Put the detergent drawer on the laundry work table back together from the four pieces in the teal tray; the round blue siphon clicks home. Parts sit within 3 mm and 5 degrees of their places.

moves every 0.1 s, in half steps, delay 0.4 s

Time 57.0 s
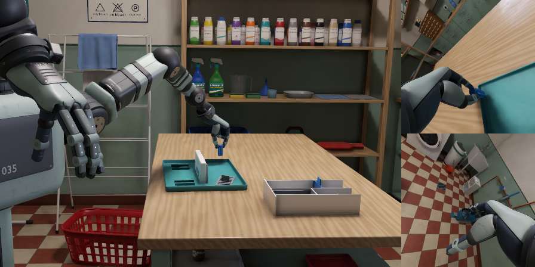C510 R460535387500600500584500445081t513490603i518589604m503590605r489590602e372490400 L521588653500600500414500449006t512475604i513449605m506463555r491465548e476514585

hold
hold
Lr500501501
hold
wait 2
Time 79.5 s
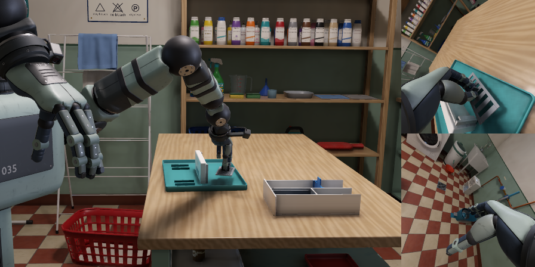C510 R460535387500600500584500445081t513490603i518589604m503590605r489590602e372489400 L522594599499600500480499402003t513469605i520453606m505453605r492466556e490507521

Lr500503500
Lr500502501
hold
hold
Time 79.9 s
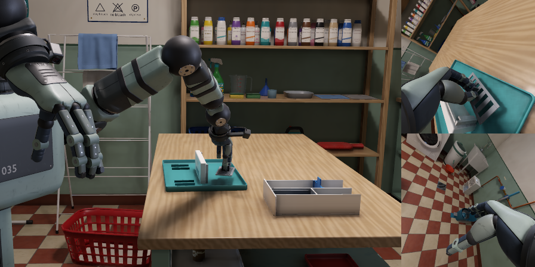C510 R460535387500600500584500445081t513490603i518589604m503590605r489590602e372489400 L522594599499600500480499402003t513469605i520453606m505453605r492470555e490507521

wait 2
L509488480500504500500
L523476457499510498500
L536468437498524497500
L543468426498540497500
L545472422495550496500
L545476425493554497500
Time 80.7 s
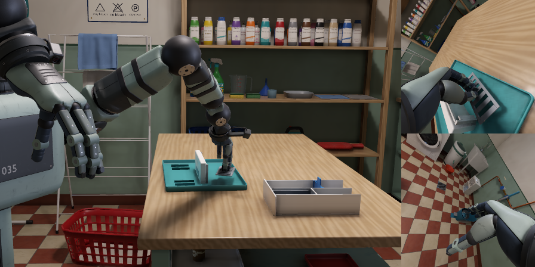C510 R460535387500600500584500445081t513490603i518589604m503590605r489590602e372489400 L524593597499600499477499403003t513469605i520453606m505453605r492472556e488506518

L545480429493556497500
L544484432493556497500
L543488433493556497500e495492508
L541490434493556500500e501496513
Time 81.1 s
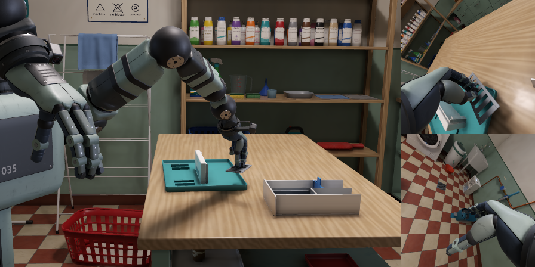C510 R460536387500600500584500445081t513490603i518589604m503590605r489590602e372489400 L533587580501600496449497414003t513469605i520453606m505453605r492472556e482500513

L542492431493556500500e507498522
L545494429493556500500e512500526
L549498424494556502500e518508524
L550500421495552503500e523516521
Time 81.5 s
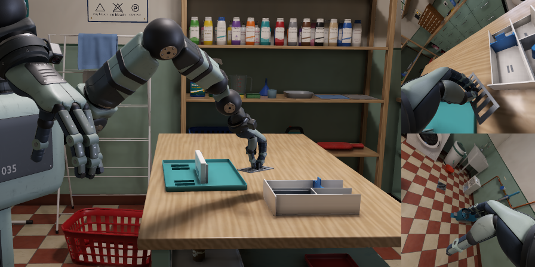C510 R460536387500600500584500445081t513490603i518589604m503590605r489590602e372490400 L543584564500600491418495444003t513469605i520453606m505453605r492472556e480498514

L542504431495538503500e522520512
L532506446496522500500
L521506463497510499500
L511504476500504500500
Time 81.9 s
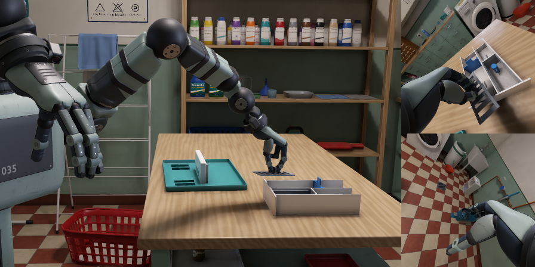C510 R460535387500600500584500445081t513490603i518589604m503590605r489590602e372489400 L554583548494599488402492483003t513469605i520453606m505453605r492472556e483499519

hold
L501498497499500498500
hold
hold
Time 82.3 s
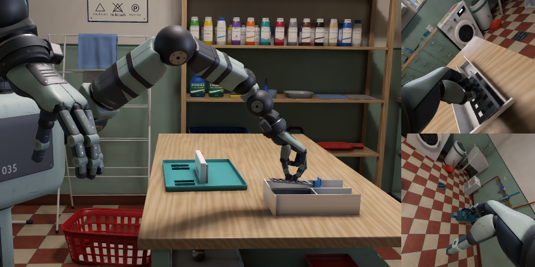C510 R460536387500600500584500445081t513490603i518589604m503590605r489590602e372489400 L560585537490599487400490499003t513469605i520453606m505453605r492472556e486502519

hold
hold
hold
hold
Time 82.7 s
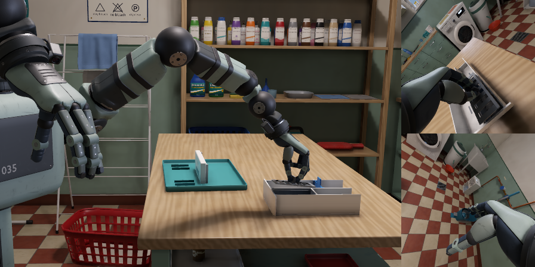C510 R460535387500600500584500445081t513490603i518589604m503590605r489590602e372489400 L561585536491599486400491499003t513469605i520453606m505453605r492472556e486502519

hold
hold
hold
hold
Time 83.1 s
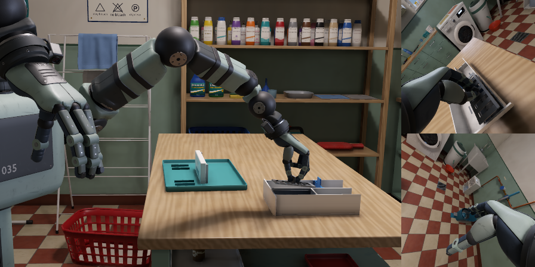C510 R460535387500600500584500445081t513490603i518589604m503590605r489590602e372489400 L561585536491599486400491499003t513469605i520453606m505453605r492472556e486502519

L498508501498500501500
L498514501496500500500
L498514501
L497510499
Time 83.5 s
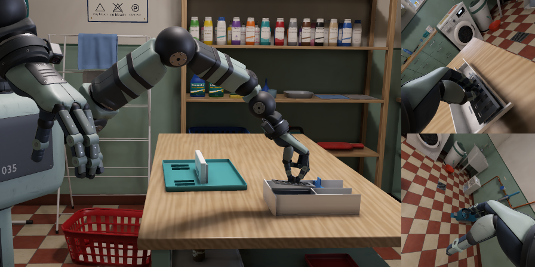C510 R460535387500600500584500445081t513490603i518589604m503590605r489590602e372489400 L561585536491599486400491499003t513469605i520453606m505453605r492472556e486502519

L497506499
L498504501
L500502504
L503500505503500501500
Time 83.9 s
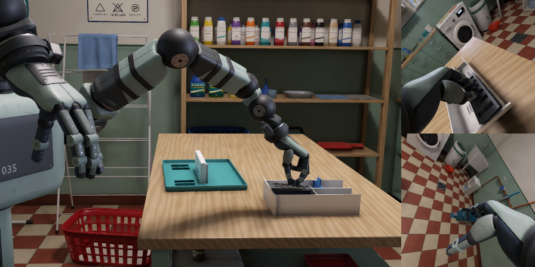C510 R460535387500600500584500445081t513490603i518589604m503590605r489590602e372489400 L561588536491598484400490499003t513469605i520453606m505453605r492472556e487503520

L502502499513502501500
L498502494523502499500
L496504493517502494500
L492504495507500489500
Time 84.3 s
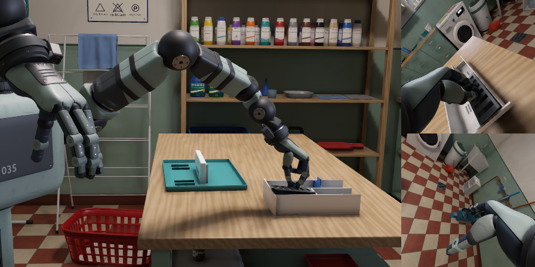C510 R460535387500600500584500445081t513490603i518589604m503590605r489590602e372489400 L561589537491598485400490499003t513469605i520453606m505453605r492472556e488504521

L493504500500500486500
L494506502500500486500
hold
hold
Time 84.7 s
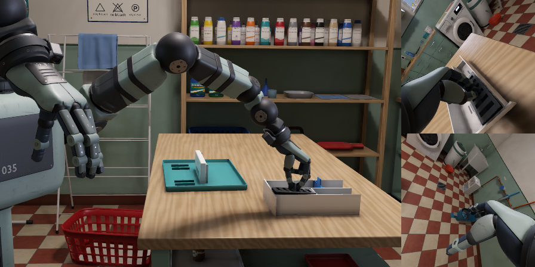C510 R460536387500600500584500445081t513490603i518589604m503590605r489590602e372489400 L561590536493600496400493499003t513469605i520453606m505453605r492472556e486506513

hold
hold
hold
L498500501
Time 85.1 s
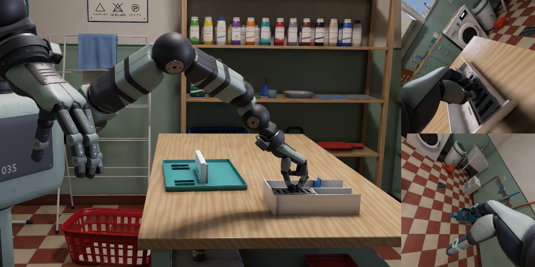C510 R460535387500600500584500445081t513490603i518589604m503590605r489590602e372489400 L561591536501600497400501499003t513468605i520453606m505453605r492472556e485506511

L498502501
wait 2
L498500501t500502500i500499500m500499500r500494499
Lt500506500i500496500m500495501
Lt500510500i500494500m500494501
Lt500511500i500494500m500495500
Lt500511500i500493500m500496500
Lt500510501i501493501
